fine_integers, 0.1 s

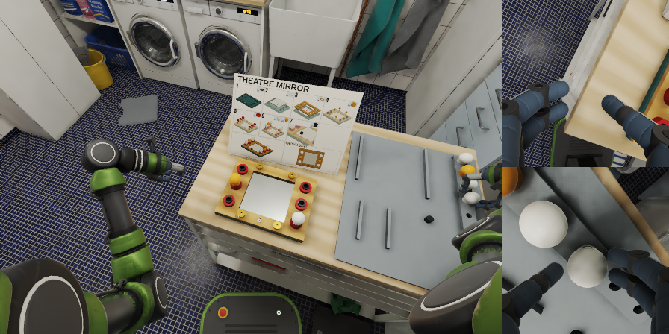R 460 -731 58, 0 0 -100, -82 -57 0, 44, tips 0 -31 145, 12 30 146, -12 30 147. L 509 249 112, 28 -19 -94, 5 -98 21, 32, tips 0 25 146, 12 -24 147, -12 -24 146. Base. Head 0 57. Camera 103 -2 792, 54 0 -84, 0 -100 0
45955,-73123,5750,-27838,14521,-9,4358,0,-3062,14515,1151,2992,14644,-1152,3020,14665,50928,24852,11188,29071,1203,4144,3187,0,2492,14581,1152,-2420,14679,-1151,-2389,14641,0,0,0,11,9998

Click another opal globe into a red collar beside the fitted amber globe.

45943,-73097,5782,-27838,14519,-9,3667,0,-2658,14548,1151,2561,14636,-1152,2489,14657,50930,24841,11190,29060,1205,4142,3171,0,2485,14585,1151,-2426,14673,-1151,-2431,14648,-1,-2,0,3,9996
